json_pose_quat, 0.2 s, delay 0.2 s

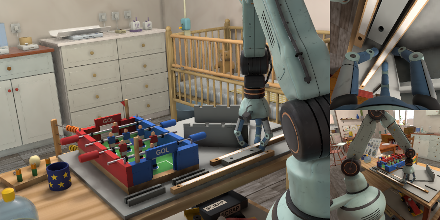R -192 -385 27, 0 1 -100, 13 -99 -1, 36, tips 0 -26 147, 22 13 147, -22 13 146. Base. Camera 519 505 489, -41 -87 -29, -89 44 -7
{"arm": {"position": [-0.192, -0.385, 0.027], "rotation": [0.006, -0.998, -0.067, 0.000], "gripper": 0.036, "thumb": [0.000, -0.026, 0.147], "index": [0.022, 0.013, 0.147], "middle": [-0.022, 0.013, 0.146]}, "base": [0.000, 0.000, 0.000]}

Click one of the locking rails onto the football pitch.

{"arm": {"position": [-0.193, -0.385, 0.026], "gripper": 0.015, "thumb": [0.000, -0.016, 0.146], "index": [0.013, 0.008, 0.146], "middle": [-0.014, 0.008, 0.146]}}
